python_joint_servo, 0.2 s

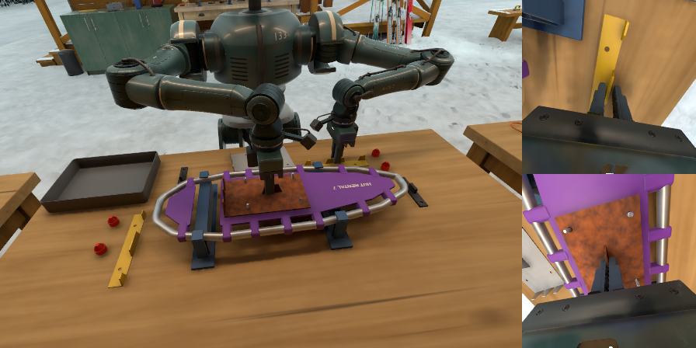R joints 94 16 -94 85 -86 87 -22, 480 -23 95, 0 1 -100, 100 1 0, 3. L joints 72 63 -87 138 76 -88 -15, 298 210 24, 0 0 -100, -100 0 0, 14. Torso joints 340. Base. Camera 917 -69 501, -77 5 -64, 10 99 -4
right.servo_j([1.638, 0.282, -1.638, 1.485, -1.498, 1.523, -0.377])
right.gripper.move(0.003)
left.servo_j([1.265, 1.094, -1.510, 2.408, 1.321, -1.532, -0.258])
left.gripper.move(0.014)
torso.move(0.340)
base.move(0.000, 0.000, 0.000)

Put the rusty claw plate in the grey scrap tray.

right.servo_j([1.671, 0.282, -1.615, 1.480, -1.470, 1.558, -0.380])
right.gripper.move(0.000)
left.servo_j([1.312, 1.099, -1.466, 2.427, 1.399, -1.575, -0.251])
